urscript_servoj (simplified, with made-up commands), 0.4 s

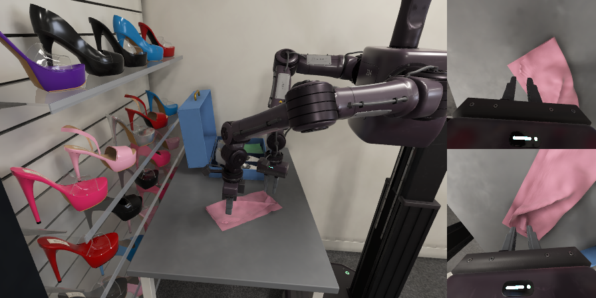R joints 95 3 -125 96 -52 0 107, 392 25 71, 0 5 -100, 97 -26 -1, 22. L joints 89 29 -119 81 -59 2 146, 531 174 71, 4 0 -100, 5 -100 1, 22. Torso joints 807. Base. Camera 436 890 629, 15 -90 -42, -98 -18 2
right: servoj([1.6494, 0.0517, -2.1838, 1.6770, -0.9085, 0.0076, 1.8683])
right: rq_move(204)
left: servoj([1.5586, 0.5048, -2.0773, 1.4171, -1.0335, 0.0317, 2.5529])
left: rq_move(203)
set_torso([0.807])
set_base([0.000, 0.000, 0.0000])

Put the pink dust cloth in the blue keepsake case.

right: servoj([1.6921, 0.1320, -2.2401, 1.6620, -0.7749, 0.0869, 1.4875])
left: servoj([1.5984, 0.5839, -2.1191, 1.6001, -0.9542, -0.0611, 2.3558])
set_torso([0.809])
set_base([0.000, 0.000, -0.0002])
